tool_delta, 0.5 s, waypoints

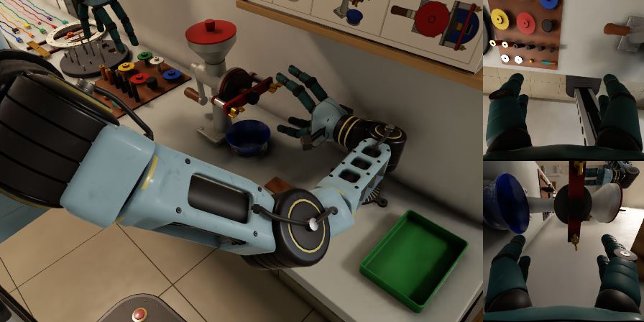R 60 467 663, -69 0 72, 0 -100 0, 111, tips 19 -63 132, 19 64 132, -19 64 132, -19 -63 132. L -334 373 832, 0 100 0, 76 0 -65, 112, tips 19 66 131, 19 -66 131, -19 -66 131, -19 66 131. Base. Camera 595, -6 69 72, 100 8 0

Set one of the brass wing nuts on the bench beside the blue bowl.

R504515518500500483457t500523499i500477499m500477499r500523499 L500500500500500500500 B500500500
